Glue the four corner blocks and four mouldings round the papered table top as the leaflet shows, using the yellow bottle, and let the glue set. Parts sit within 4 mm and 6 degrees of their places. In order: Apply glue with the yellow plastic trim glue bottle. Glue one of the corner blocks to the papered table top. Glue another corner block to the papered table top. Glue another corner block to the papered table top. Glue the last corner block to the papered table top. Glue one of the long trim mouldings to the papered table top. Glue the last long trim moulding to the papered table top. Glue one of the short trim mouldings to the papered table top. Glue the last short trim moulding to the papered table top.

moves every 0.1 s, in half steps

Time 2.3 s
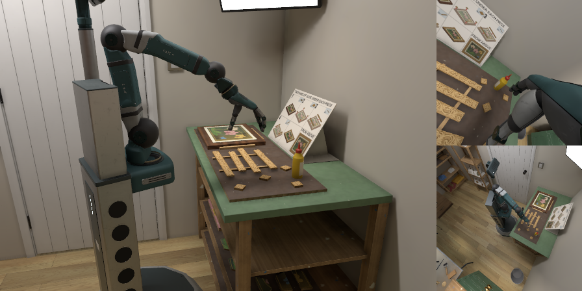C518 R526587554500600501600500497096t515488623i521606624m504606625e414507553

hold
R500496500
R500488500e500488500
R500474500e500472500
R500462500e500458500
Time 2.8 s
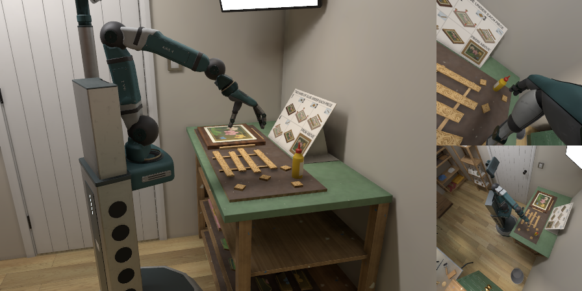C518 R526583555500600501600500497096t515488623i521606624m504606625e413505553

R500452500e500456500
R500446500e496456500
R500446500e496458500
R500454500e500458500
R500458500e500458500
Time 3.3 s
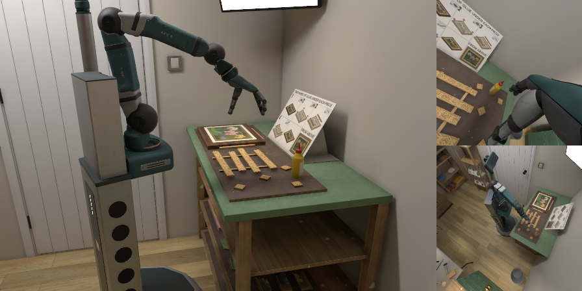C518 R526571555500600501600500497096t515488623i521606624m504606625e413493553

R500462500e502458499
R500458500e500456500
R500456500e500456500
R500456500e500456500
R500458500e500456500
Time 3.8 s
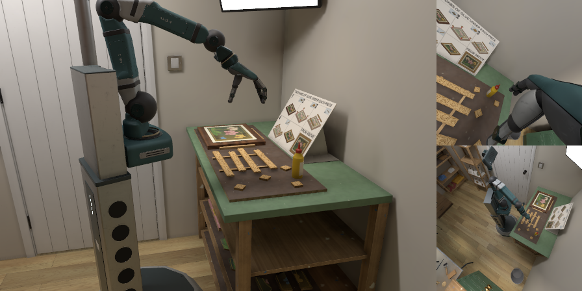C518 R526560555500600501600500497096t515488623i521606624m504606625e413482553

R500456500e500456500
R502456499e500456500
R500456500e500456500
R500458500e500456500
R500462500e502456499
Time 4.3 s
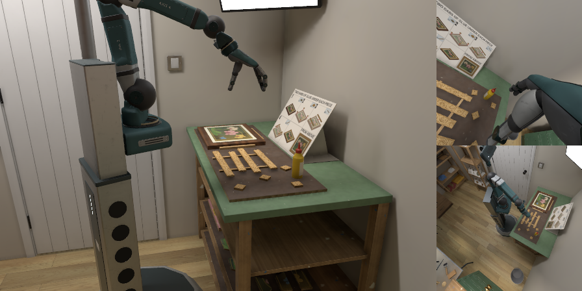C518 R526549555500600501600500497096t515488623i521606624m504606625e413471553

R500472500e504458500
R500486500e504474500
hold
hold
hold
hold
